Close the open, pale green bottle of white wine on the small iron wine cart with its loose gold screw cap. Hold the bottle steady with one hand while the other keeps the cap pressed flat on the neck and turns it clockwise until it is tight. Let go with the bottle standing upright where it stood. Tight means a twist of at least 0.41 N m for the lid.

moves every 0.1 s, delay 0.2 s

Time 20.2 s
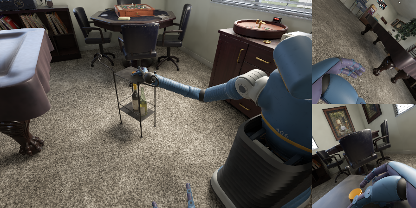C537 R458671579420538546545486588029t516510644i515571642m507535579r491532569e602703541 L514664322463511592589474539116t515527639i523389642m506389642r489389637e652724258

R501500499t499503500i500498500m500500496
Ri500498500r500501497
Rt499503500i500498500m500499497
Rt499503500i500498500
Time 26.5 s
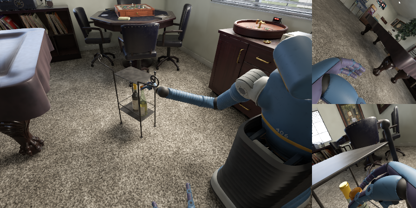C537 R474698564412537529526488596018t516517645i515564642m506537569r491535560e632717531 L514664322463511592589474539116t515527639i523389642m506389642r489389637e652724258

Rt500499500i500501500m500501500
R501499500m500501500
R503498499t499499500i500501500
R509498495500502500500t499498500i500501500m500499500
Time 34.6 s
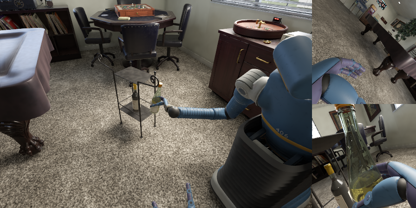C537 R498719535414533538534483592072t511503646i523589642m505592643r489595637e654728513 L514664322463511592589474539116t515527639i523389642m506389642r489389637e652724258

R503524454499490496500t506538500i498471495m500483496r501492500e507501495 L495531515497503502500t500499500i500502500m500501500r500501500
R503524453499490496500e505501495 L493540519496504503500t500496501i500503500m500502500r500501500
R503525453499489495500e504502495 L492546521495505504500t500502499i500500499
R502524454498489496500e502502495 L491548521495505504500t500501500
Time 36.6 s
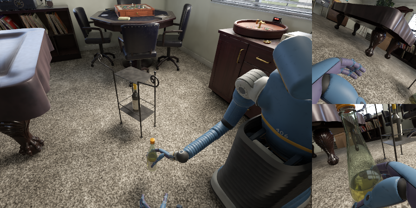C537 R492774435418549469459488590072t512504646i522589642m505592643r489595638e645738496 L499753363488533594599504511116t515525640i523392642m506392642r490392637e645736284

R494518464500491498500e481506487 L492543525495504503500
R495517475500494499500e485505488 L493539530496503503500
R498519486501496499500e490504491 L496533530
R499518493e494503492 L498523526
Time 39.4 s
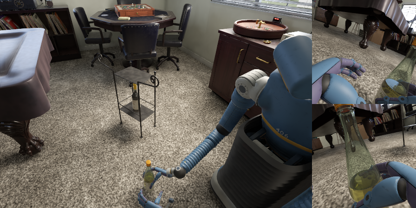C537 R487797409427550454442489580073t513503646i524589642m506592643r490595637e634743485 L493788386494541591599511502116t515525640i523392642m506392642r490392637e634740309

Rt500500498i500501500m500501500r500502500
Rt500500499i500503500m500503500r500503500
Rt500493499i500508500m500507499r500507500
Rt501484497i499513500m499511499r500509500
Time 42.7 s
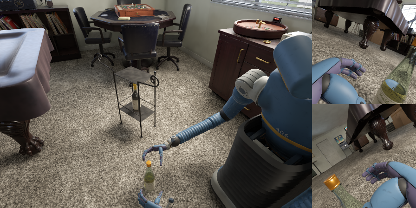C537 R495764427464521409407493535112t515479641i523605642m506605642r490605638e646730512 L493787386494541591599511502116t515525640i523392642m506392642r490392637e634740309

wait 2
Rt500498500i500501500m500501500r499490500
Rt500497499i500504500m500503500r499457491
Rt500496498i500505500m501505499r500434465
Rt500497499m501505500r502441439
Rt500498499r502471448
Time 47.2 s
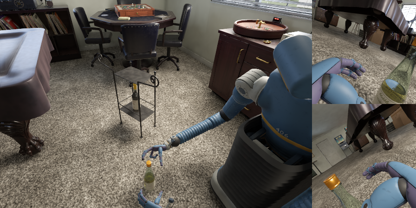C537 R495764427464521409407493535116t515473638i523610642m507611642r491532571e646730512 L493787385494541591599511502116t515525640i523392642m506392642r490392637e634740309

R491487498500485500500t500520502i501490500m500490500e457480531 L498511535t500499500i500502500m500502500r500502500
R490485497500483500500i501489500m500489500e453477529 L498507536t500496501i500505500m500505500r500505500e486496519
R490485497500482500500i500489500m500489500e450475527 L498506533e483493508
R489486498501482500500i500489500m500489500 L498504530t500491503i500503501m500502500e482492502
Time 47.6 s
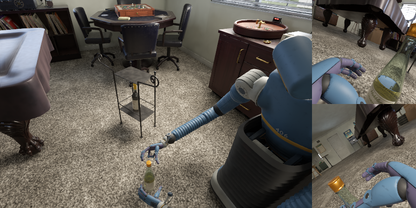C537 R493761426478521405403494521096t515493642i523603642m507604642r491532571e632723524 L493791396494540591599511502116t515524640i523392642m506392642r490392637e632741319

R491487497501483500500t500497497i500489500m500489500 L499504530t500499501i500501500m500501500e482493504
R492489496500484500500i500489500m500489500 L498501526e484494505
R493491495500484500500t500503498i500490500m500489500 L499501521t500501499m500502500r500502500e486495506
R494492494500485501500t500503500i500495500m500495500 L499499512t500497500i500503500m500505500r500505500e490496503
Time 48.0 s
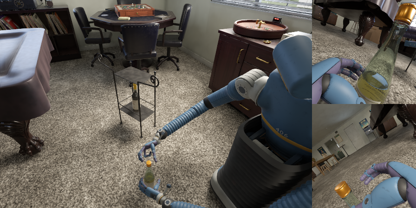C537 R489755425506521402400494493075t515498645i524587642m506589642r491532571e612713534 L492795411494540591599511502105t515517642i523397643m506396642r490396637e625738321

R495492494500485501500t500505501i500496500m500496500 Li500505500m500505500r500505500e493496499
R496495493501486500500t500501500i500499500m500499499 Lt500496500i500505500m500505500r500505500
R495495492501486500500t500508502i499495500m500495499r500500499 L501498500i500505500m500505500r500505500e496498498
R496496492500486500500t500501500i500499500m500499500r500499500 Lt500497499i500505500m500505500r500505500e495498497
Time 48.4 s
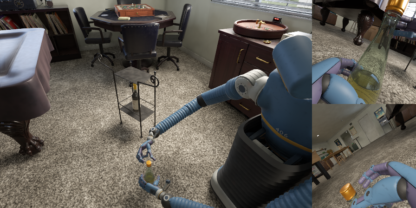C537 R488753423527520406405493471062t515502643i524578642m506579642r491532571e598709534 L491796417494541591599511502101t515516642i523400642m506401642r490401637e621736321

R496496492500486500500t500503501i500498500m500499500r500499500 Lt499498502i500505500m500505500r500505500
R497496492501486500500t500499499i500502500m500501500 Lt500497501i500505500m500505500r500505500e495498498
R498495491501486500500 Lt500494500i500505500m500505500r499500500
R504496487500491501500r500501500 Li500505500m500505500r500499500
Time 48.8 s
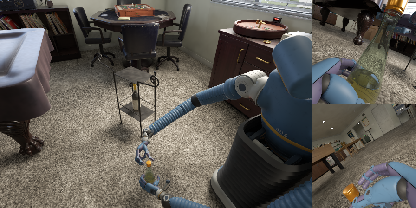C537 R487752420546520413412493452055t515506644i524575642m506576642r491531570e586707531 L491796417494541591599511502091t515513642i523406642m506407642r490406637e620735319

R509497485500495501500 Li500505500m500499500r500499500e495497499
R508498489 Li501500500m500499500
Lt500498499i500499500
R501498499 Lt501482506i499509499m500506499r500502500
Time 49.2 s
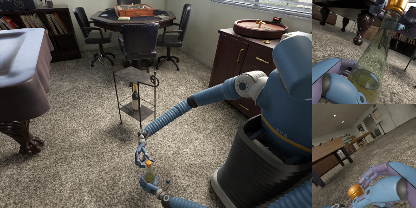C537 R489752415557521421420493440056t515506644i523577642m506577642r491531570e578707528 L491796418494541591599511502085t515510643i523411642m506409642r489406637e619734317

L499497500t501465508i498521498m500512499r500504500
Rt500502500i500498500m500499500 Lt501451504i498529495m500517497r500507500
R501497500500501500500t500505500i500495500m500495500 Lt501457502i498529495m500517497r500509500
Lt501463500m500517497
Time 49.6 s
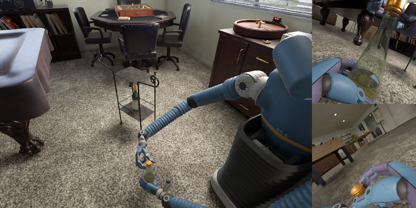C537 R490751414558521421420493440055t515506644i523577642m506577642r491532570e578707527 L491796418494541591599511502079t515504645i523410642m506409642r489405637e618734317

Rt500505500i500495500m500495500 Lt501466499
R500497500t500505500i500495500m500496500
Rt499505500i500495500m500496500
Rt499505500i500495500m500496500 Lt501461501
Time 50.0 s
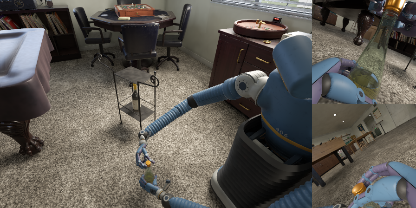C537 R490751414557521421420493440044t515513644i523572642m506572642r491532570e579706528 L491796417493541591599511502073t515499646i523411642m506409642r489406638e618734317

Rt500508501i500496499m500497499
Rt502526500i499489496m500489496r500500497
Rt503543496i498481493m499482492r500500496
Rt503546494i497478492m499479491
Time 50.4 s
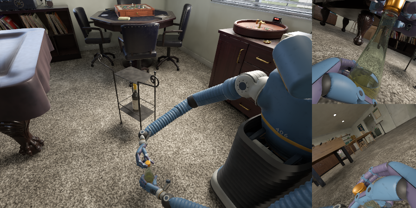C537 R490751414557521421420493441037t515517644i523568643m506569642r491532570e579706528 L491796418493541591599511502076t515501646i523410642m506409643r489405638e618734317

Rt504544492i497474490m499475489r500500496
R501498500t504541492i497473490r500501496
hold
R502498501500501500500r500501497 Lt499463501i499530495
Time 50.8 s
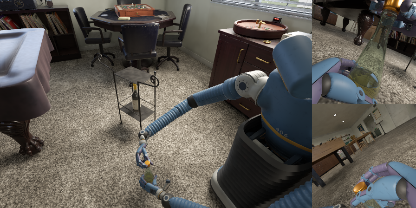C537 R490751414557521420420493441026t514528646i524569642m506569642r492532566e579706528 L491796417493541591599511502075t515499646i522410642m506409643r489405638e618734317

R503499501500509500500r500501497
R504499501500517500500
R505499501500523500500t505540492m498474488r500501497e542511510
R505499501500527500500e548514508
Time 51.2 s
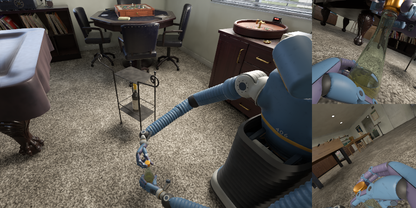C537 R490751414555521419418493443027t514527646i525569643m507570643r491533562e582707530 L491796418493541591599511503073t516498646i523410642m506409643r489405638e618734317

R506499500500528500500r499501498e547512507
R506498500500529500500e546514501
R505498499499529500500i495471489m501477489r500502499
R505498499499528500500 L501498499
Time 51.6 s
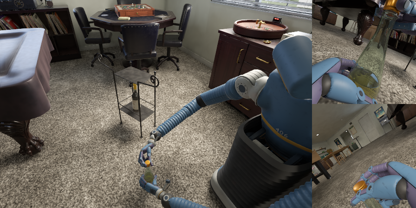C537 R490752414524521405404493474025t516529646i525570643m505568643r491534559e600710534 L491796418494541591599511502073t515497647i523410642m506409643r489405638e618734316

R505498498500528501500
R505498498500529501500
R505498498500529500500 Lt498465500r501509500
R504498497500528500500m500476486e556539433
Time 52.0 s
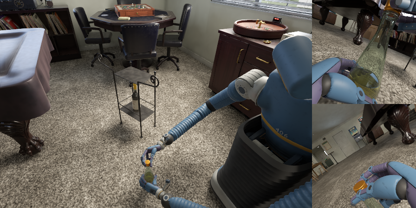C537 R490752413485521403401494514024t516530646i526570643m505568644r491536558e621720528 L491796418494541591599511501073t515497647i523410642m506409643r489405638e617734316

R504498497501528501500e551536425
R504498496501529501500e544531423 Lt499464501r501508500
R504498496500529500500e533525427
R503498496500529500500e522520433
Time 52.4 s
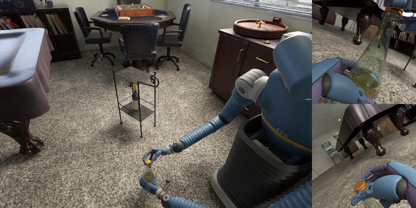C537 R490752413444521420418494557023t516531646i526570643m505568644r491536558e644735503 L491796418495541591599511501076t514500646i523410642m506409643r489405638e617733316

R502498496500527501500e513515439
R502498495501524501500e502511454 L499498497
R501497497501515500500e497506476
R501497499
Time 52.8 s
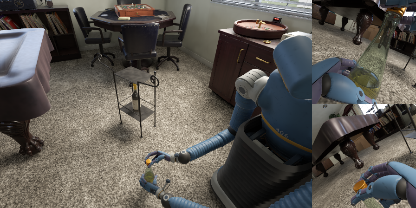C537 R489752412417521449447494584024t516530646i526570643m505568644r491536558e654744475 L492796418495541591599511501075t514500646i524410642m506409643r490405638e617733316

hold
Lt501464501
Rt503530495i495475491m500481490
Rt501511499i498490497m500492496e496500506
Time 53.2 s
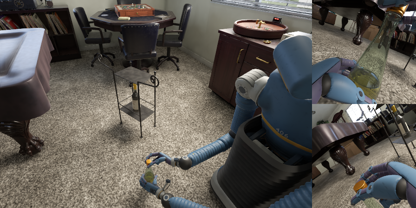C537 R489752412411521460458494591023t516531646i526570643m505568645r491536558e653745469 L492796418495541591599511501075t514500646i524411642m506409643r490405638e617733316

R500497502t500499500i501500500m500501500e493499512 Lt501464502
Ri501501500e494499510
R500497502500499501500t500501500
R500497503500491501500t500502500i500501499m500500499 Lt501466501m499517497
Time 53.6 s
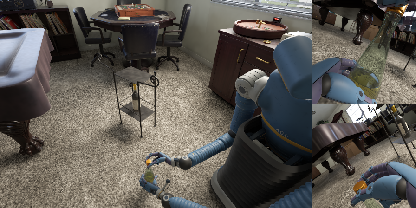C537 R489752412411521460458494591027t516528646i526571643m505569645r491536558e652745471 L492796418494541591599511501076t514501646i524411642m506409643r490405638e618734316

R499497504500480500500t500501500i500502499m500502499
R498497505501472500500t500494500i499505499m501505498r500498503e486482563
R498498506501469500500t499486499i498507500m502507498r500498506e486481558
R498498506500467500500t499484498i498504500m501504498r500498506e479478558
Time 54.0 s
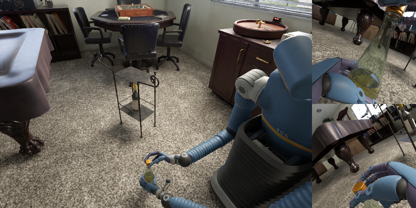C537 R489752413414521453451493587032t516524646i526572643m505570645r491536558e650743482 L491796418494541591599511501073t515498647i523411642m506409643r490405638e617734316

R497498504500466500500t499486498i499500500m501500499r500499507e464473564
R496496503500467500500t500496499i499497500m500496500r500498506e450465568
R497497503500467500500t500502500i500496500r500498505
R496496503500467500500i500496500m500498500r500498503
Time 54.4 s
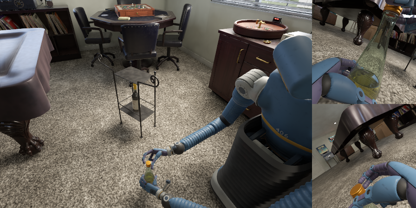C537 R489752413442521421419493558053t515510644i524579643m506577642r491534564e641734506 L491796417494541591599511502073t514498646i523411642m506409643r490405638e618734316

R496497503500467500500i500497499
R495496502500467500500r500500501
R495497502500466500500i500499500
R495497502500466500500
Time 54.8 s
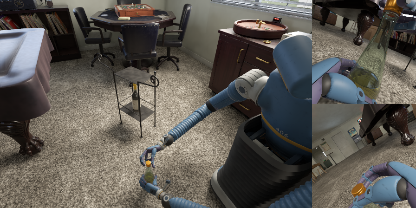C537 R489752413488521403401493511049t515509644i524573642m506573642r491531570e615716531 L491796417494541591599511502073t514498646i523411642m506409643r490405638e618734317

R495497502500467500500m500499500
R496496501501469500500t500504500i500496500m500495500e442484488
R496496501501472500500i500494500e451491482
R498496502501481500500t500499500m500495500
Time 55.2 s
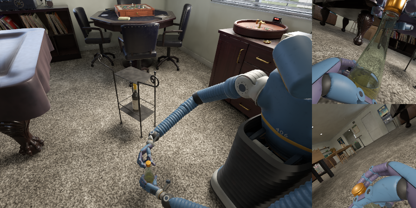C537 R489752413533520408407493465048t515509644i524573642m506573642r491531570e587703536 L491796417494541591599511502073t514498646i523411642m506409643r490405638e618734317

R500495503500491500500t500498500i500494500m500495500
Ri500494500m500495500
R501497501500500500500i500494500m500499500
R502498502500507500500t500513501i499494498m500494497r500500499
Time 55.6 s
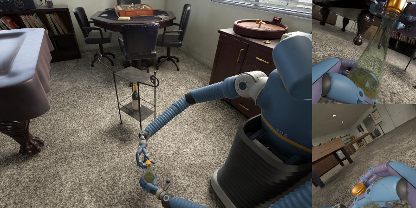C537 R490752414557521420419493441042t515510644i524566642m506567643r491531570e574700531 L491796418494541591599511502073t515499646i523411642m506409643r490405638e618734316

R504498502500516500500t501531501i498487495m500487494r500500496
R506498502500523500500t502548497i497480491m499479490
R506498501500527500500t503544496i496478490m499478489r500500496
R506498501500529500500t503541494i495473488m499473487r500501496e555522504
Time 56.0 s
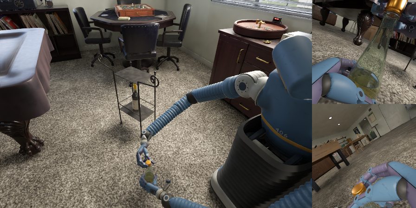C537 R490752414551521417416493447036t515513644i524563643m506565642r491531570e579700534 L491796418494541591599511502073t515498646i523411642m506409643r490405638e618734316

R506497500500529500500t503538494m500475488e560529495
R506498500499529500500t503537494r500501497e562535485
R506498499499528500500r500501497e563539474
R506498499499528500500
